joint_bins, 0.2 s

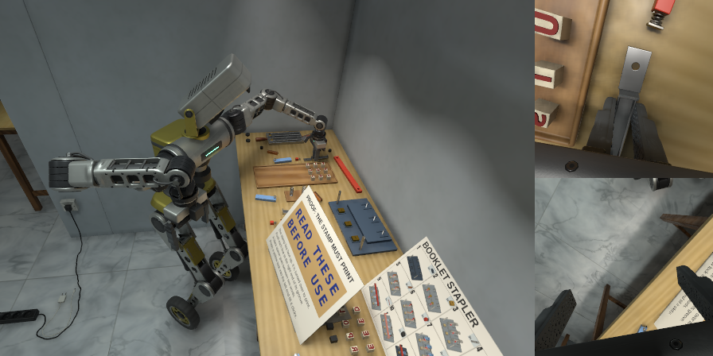R joints 3 123 20 112 129 -95 29, 317 -341 324, 0 0 -100, 0 100 0, 110. L joints 102 98 -120 83 90 -73 30, 289 609 14, 0 0 -100, -70 71 0, 19. Torso joints 370. Base. Camera 799 -759 1009, -39 67 -63, 85 53 4

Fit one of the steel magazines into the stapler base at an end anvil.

128 128 128 128 128 128 128 255 129 130 133 130 126 122 128 29 128 128 128 128
